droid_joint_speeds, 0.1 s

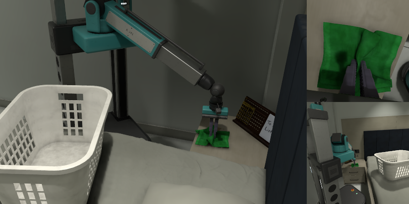R joints -37 62 229 0 -62 74, 579 398 480, 1 0 -100, -60 -80 0, 9. Torso joints 581. Camera 1757 -582 1457, -79 41 -46, 46 89 1

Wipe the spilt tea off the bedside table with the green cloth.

[-0.13, -0.02, -0.035, 0.00, 0.02, 0.13, 0.97, 0.000]
